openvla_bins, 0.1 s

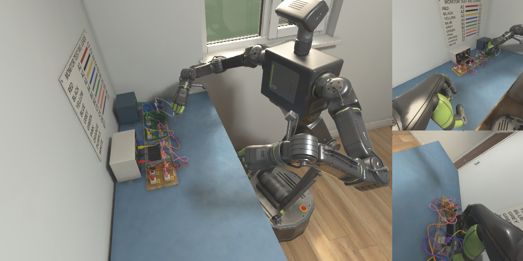R -90 -75 1241, -28 84 46, -7 46 -89, 28, tips 16 17 107, 16 77 107, 7 43 74, -10 40 66, -21 39 60. L 198 96 807, 14 34 93, 99 3 -16, 15, tips 17 -26 106, 17 -68 108, 7 -44 74, -10 -40 66, -22 -39 60. Base. Camera 898, -9 -76 -65

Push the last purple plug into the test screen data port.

128 116 129 126 149 115 75 128 128 128 128 128 128 128 128 128 128 128 128 128 128 128 128 128 128 128 128 128 42 128 128 128 128 128 128 128 128 128 128 128 128 128 128 128 128 128 128
